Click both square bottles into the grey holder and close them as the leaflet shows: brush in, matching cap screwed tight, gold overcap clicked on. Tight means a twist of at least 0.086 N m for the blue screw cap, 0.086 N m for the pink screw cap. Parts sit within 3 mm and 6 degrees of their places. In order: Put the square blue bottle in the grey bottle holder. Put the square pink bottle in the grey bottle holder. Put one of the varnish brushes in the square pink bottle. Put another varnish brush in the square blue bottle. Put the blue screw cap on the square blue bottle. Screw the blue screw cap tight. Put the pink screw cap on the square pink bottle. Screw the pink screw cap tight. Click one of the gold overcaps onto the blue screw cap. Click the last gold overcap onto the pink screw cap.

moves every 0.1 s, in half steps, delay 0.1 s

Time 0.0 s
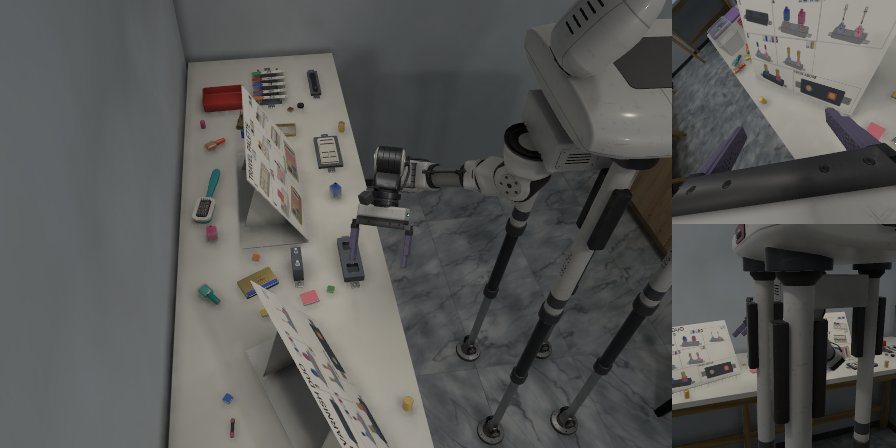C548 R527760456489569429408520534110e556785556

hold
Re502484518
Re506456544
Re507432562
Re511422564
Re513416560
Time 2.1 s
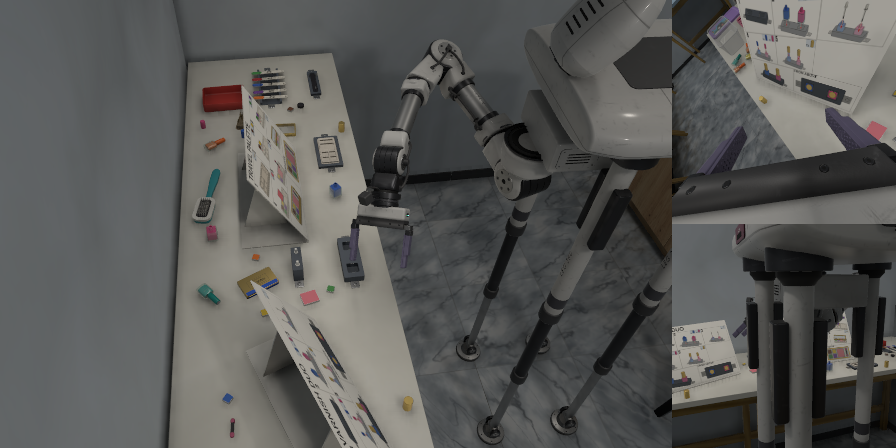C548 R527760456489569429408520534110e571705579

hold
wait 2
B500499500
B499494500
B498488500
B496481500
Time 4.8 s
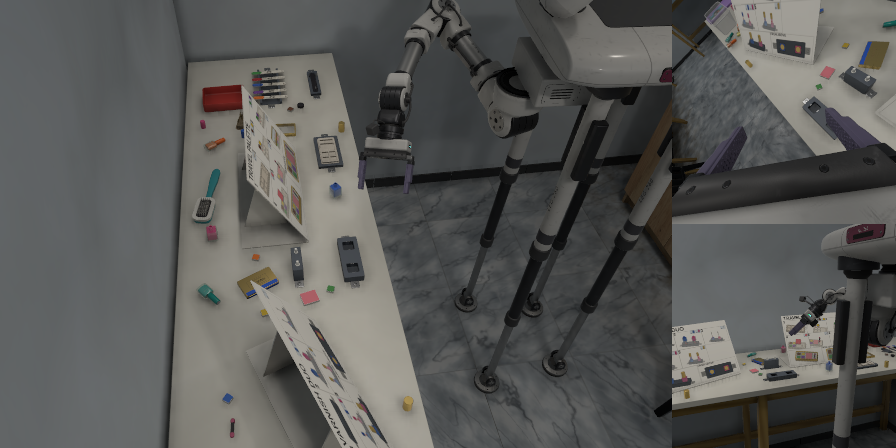C548 R533760515488569429408520534110e578705638

R470516518506528500460e510470492
R454528530510546500460e514446482
R448534538510558500500e514434472
R452538544510562500460e506452476
R458536546508562502469e490506496
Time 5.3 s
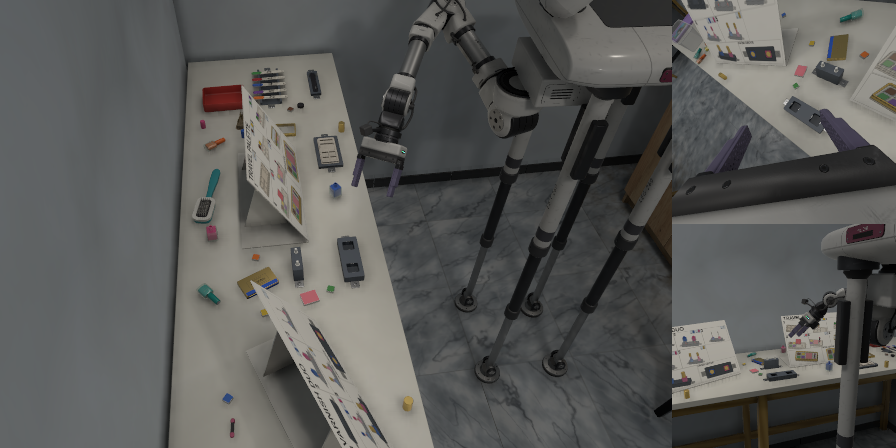C548 R524766522466573441425517564082e581695633

R460538548506564502500e468566516
R458544556506574504500e448612524
R462550564508582506500e436602502
R468554570510586506500e430566474
R474556574510588506500e426536454
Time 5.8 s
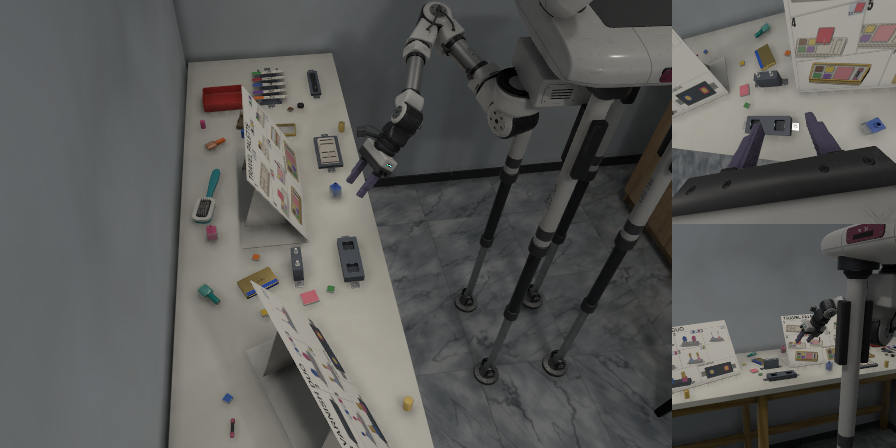C548 R514777536438575476477511597058e569714634

R480556576510588506500e424528444
R484558576512586506500e424526434
R490558574512584504500e430522430
R492556572512582502500e438524432
R496550566512574500500e450512438
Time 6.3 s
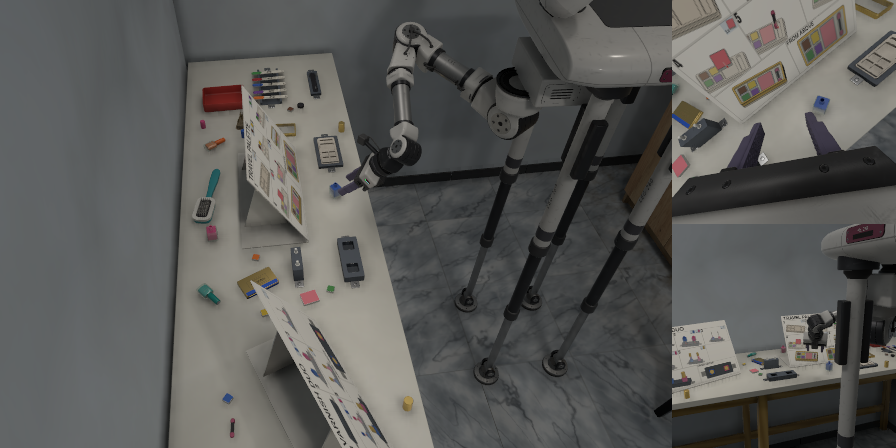C548 R509793556439571536554504584058e552720620

R498544554510564500500e460512446
R500532540508548500500e472502456
R500522526506532498500e482494468
R500510514502516498500e492490482
hold
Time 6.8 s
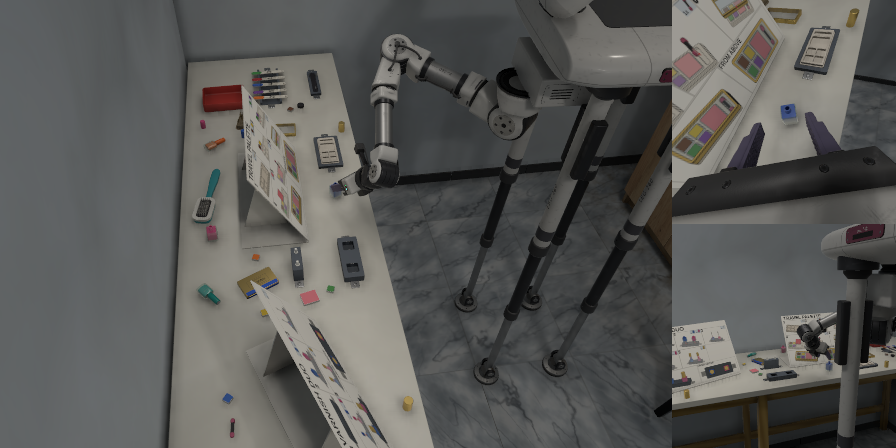C548 R508800565457568559581500559058e546720610

R500500500500502500500
R500500500
hold
hold
hold
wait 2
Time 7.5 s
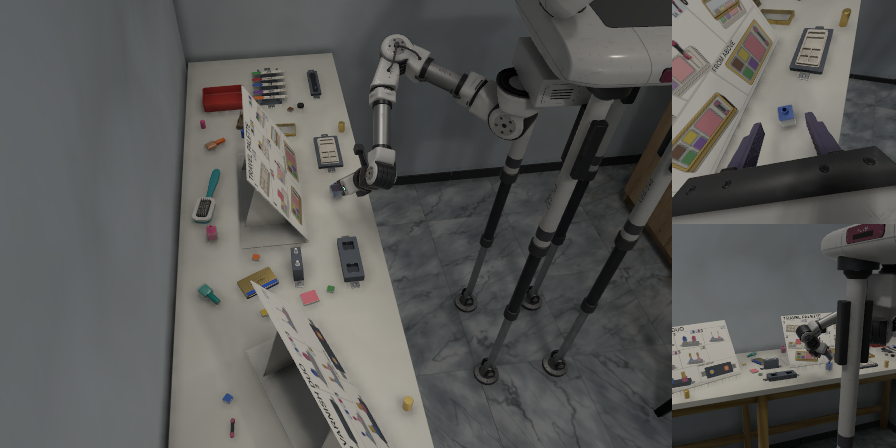C548 R508800565458568560582500558058e545720610

R492516512
R484534524500500500486
R478548534
R478550534
R482544532
R486532524
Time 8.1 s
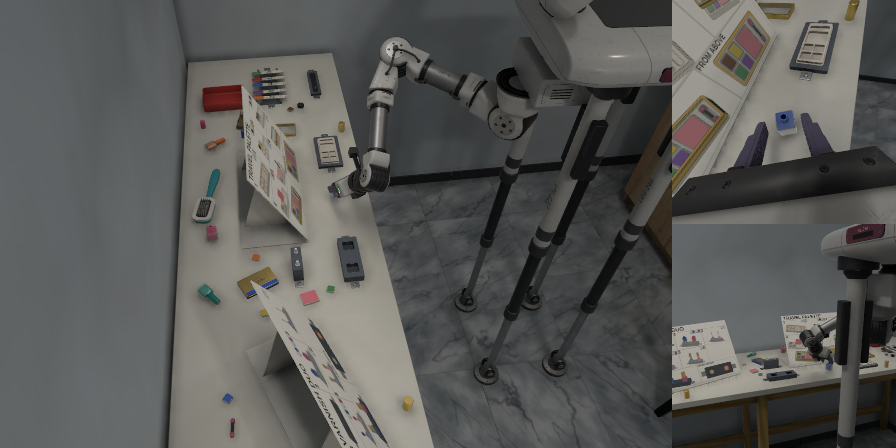C548 R503811573458568560582499558044e546725613

R492518512
hold
hold
R500498500500502500460
R500500500500502500460
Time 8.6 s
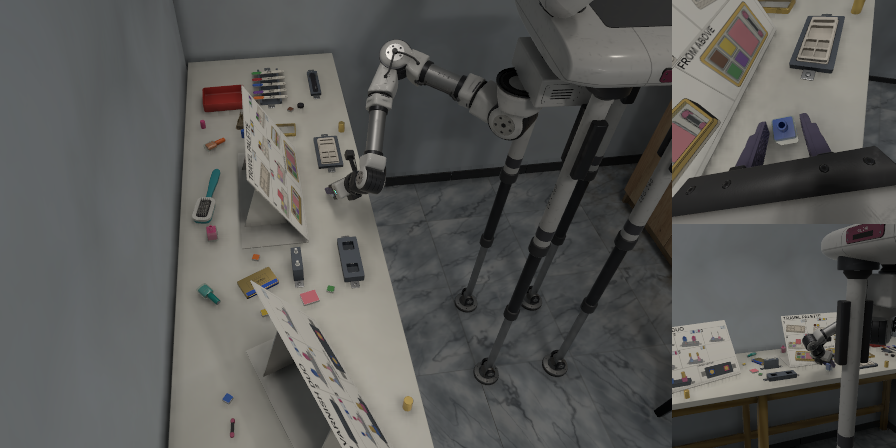C548 R502813574458568560582500557044e547726614

R500500500500500500460
R500500500500500500460
R500500500500500500470
hold
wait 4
R500482500
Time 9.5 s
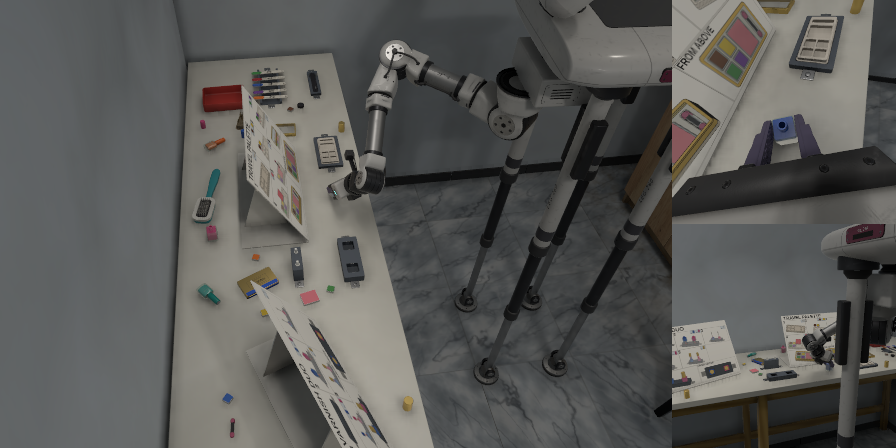C548 R502813574458568560582500557030e547726614

R500462496500498500500
R504446480500492500500
R512444456500482500500
R518446428500470500500
R525450404500462500500
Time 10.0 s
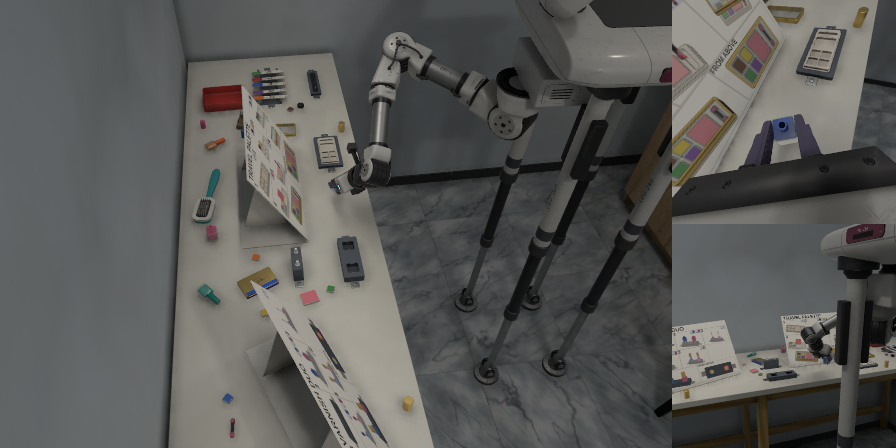C548 R505800564450568553572500569030e547719613

R529458390500456500500e480470450
R531468382500454500500e476476444
R533484380500454500500e472490440
R533496378500454500500e470500434
R533500378498456500500e472502430
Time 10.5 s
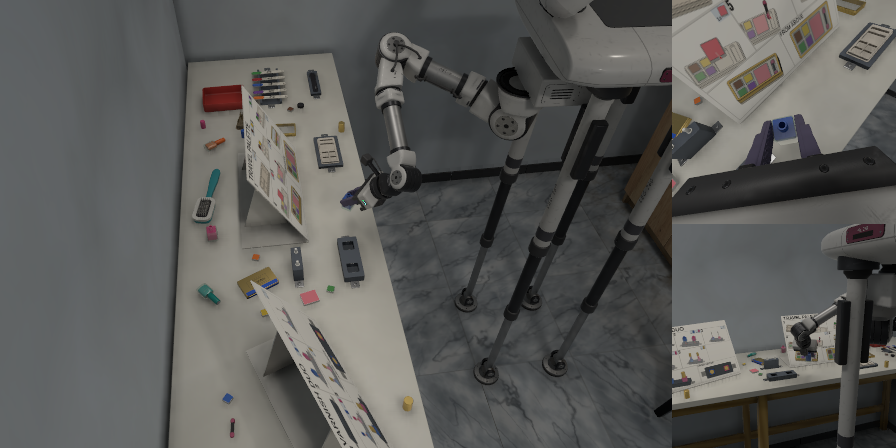C548 R512794536434568532543500590030e541714598

R535500376498456500500
R537500378500454500500
R537506382500452500500
R535520394500454500500
R532530412498458498500e488514452
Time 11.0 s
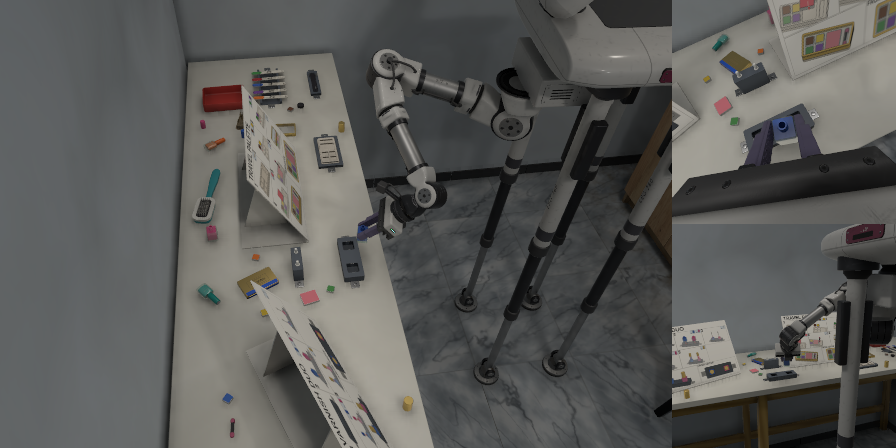C548 R521796506427568504504499600030e535717580

R526532438498466498500
R518524460500476500500
R510514482500486500500
hold
hold
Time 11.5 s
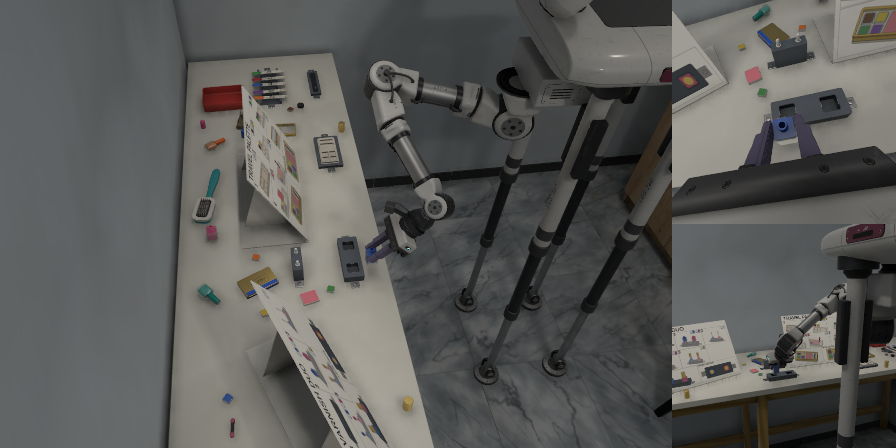C548 R525801497428568490485500599030e534719575

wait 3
R500500500
hold
hold
R480508498
R462514498500502500500
R446520498
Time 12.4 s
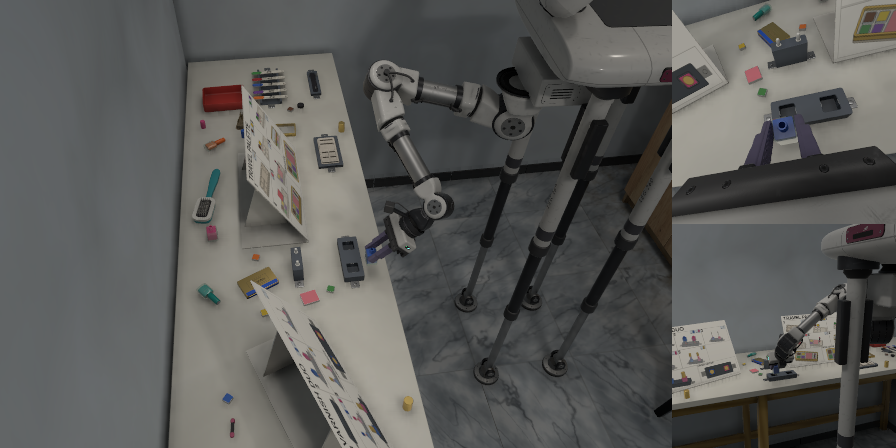C548 R523802496428568490486500599030e534720576

R446522498
R460522500
R478520500e500508496
R492518500
R498516500500502500500
